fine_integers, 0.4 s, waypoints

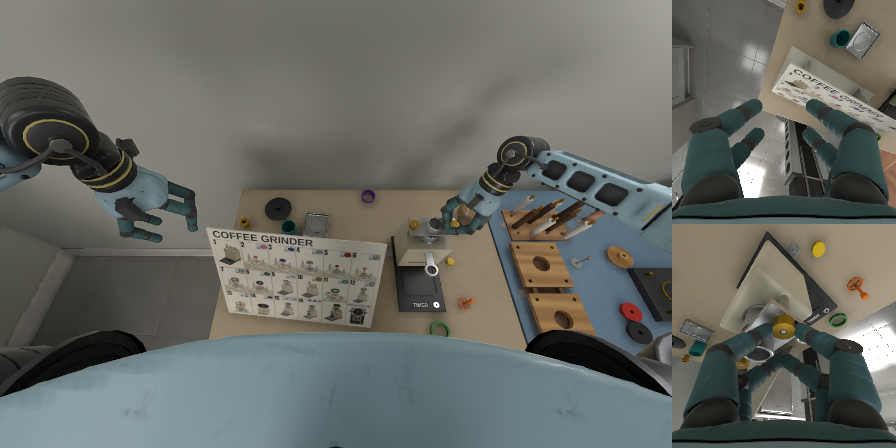R 413 -300 957, -24 29 -93, -76 -65 -1, 17, tips 19 -17 130, 19 17 131, -19 3 127, -19 -6 127. L 332 297 1125, 0 0 -100, 35 -94 0, 44, tips 19 30 131, 19 -30 131, -19 -31 131, -19 30 131. Base. Head 0 62. Camera 118 0 1524, 47 0 -88, 0 -100 0
41277,-30024,95687,-26648,12163,5077,1748,1915,-1703,12995,1857,1665,13069,-1857,348,12665,-1857,-603,12708,33228,29716,112508,30925,5516,-25,4448,1888,3036,13075,1857,-3031,13087,-1857,-3091,13101,-1857,3028,13086,0,0,0,-9,10804

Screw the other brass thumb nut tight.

41689,-29782,95871,-23297,16134,5302,278,1890,1118,11493,1857,-2499,10198,-1857,-2562,10421,-1857,2345,10453,33125,29723,112534,30929,5517,-30,4488,1888,3056,13078,1857,-3052,13086,-1857,-3136,13121,-1857,3122,13092,-8,-6,-1,-26,10805
